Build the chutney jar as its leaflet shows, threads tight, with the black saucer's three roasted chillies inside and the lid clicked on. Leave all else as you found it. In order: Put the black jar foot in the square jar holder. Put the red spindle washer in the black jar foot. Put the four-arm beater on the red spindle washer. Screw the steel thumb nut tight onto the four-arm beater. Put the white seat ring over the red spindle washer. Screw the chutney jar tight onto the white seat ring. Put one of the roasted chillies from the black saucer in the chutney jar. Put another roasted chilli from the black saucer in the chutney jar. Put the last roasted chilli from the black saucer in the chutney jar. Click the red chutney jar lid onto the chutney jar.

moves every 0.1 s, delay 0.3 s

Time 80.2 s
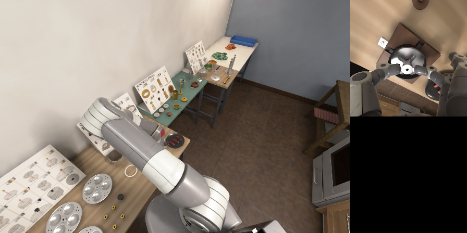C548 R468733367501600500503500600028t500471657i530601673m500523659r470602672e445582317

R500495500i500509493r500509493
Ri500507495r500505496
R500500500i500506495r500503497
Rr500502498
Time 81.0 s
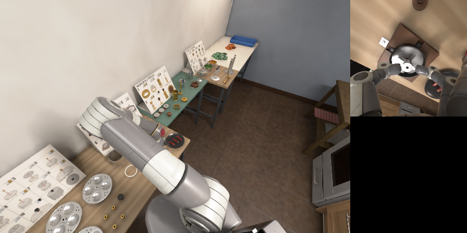C548 R468732367501600500503500600030t500472658i530623658m500525660r470622660e445581316

R499500499499451500500r500500499e511492509
R499500498500451500500e526482520
R500499499500450500500r500502498e530480523
R500499500500449500500
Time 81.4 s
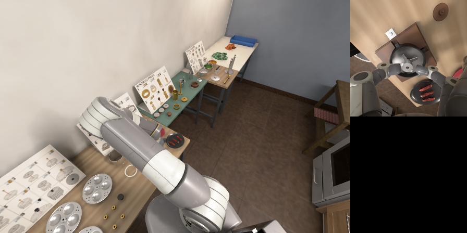C548 R468731367501600500456501590030t500472658i530625657m500525660r470625657e446580317

R499500499500449500500
R499500498499457500500
R500499500500477500500
R500500500
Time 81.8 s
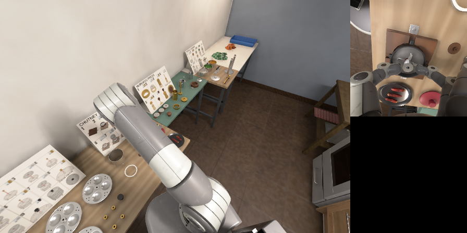C548 R467731366501600500406501534030t500472658i530625657m500525660r470622660e455573324

hold
hold
R501500500t500505500m500495500r500502498
hold
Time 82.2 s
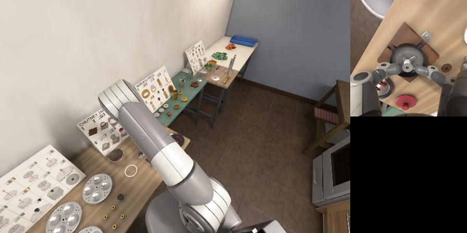C548 R467731366501600500400501494030t500472658i530625657m500525660r470623659e458572326

Rm500495500
Rt500500501m500495500
Rt500498500m500495500
Rm500495500
